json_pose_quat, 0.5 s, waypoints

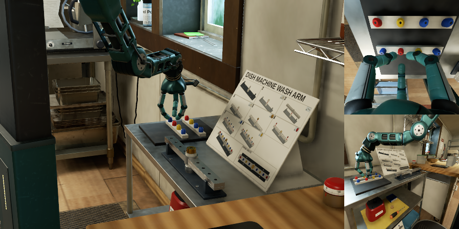R 526 274 67, 0 0 -100, -68 -73 0, 26, tips 0 -21 152, 18 11 152, -19 11 152. Base. Camera -430 -1240 621, 51 81 -29, 85 -53 1
{"arm": {"position": [0.526, 0.274, 0.067], "rotation": [0.002, -0.931, 0.365, 0.000], "gripper": 0.026, "thumb": [0.000, -0.021, 0.152], "index": [0.018, 0.011, 0.152], "middle": [-0.019, 0.011, 0.152]}, "base": [0.000, 0.000, 0.000]}

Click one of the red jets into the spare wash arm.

{"arm": {"position": [0.524, 0.274, 0.069], "rotation": [0.003, -0.931, 0.364, -0.001], "thumb": [0.000, -0.020, 0.152], "index": [0.018, 0.010, 0.153], "middle": [-0.020, 0.011, 0.153]}, "base": [0.010, 0.000, 0.000]}
